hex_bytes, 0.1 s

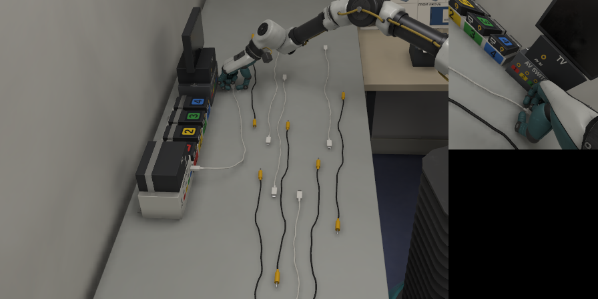R -49 969 1545, -12 99 -1, -99 -12 -5, 7, tips 17 31 105, 18 64 108, 6 43 74, -10 40 66, -21 39 60. Base. Camera 1815, -5 62 79, 100 8 0

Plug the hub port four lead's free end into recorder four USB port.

8057FE7FE81C7FB7E5FCF800800800800800800800800800800800800800800800800800800
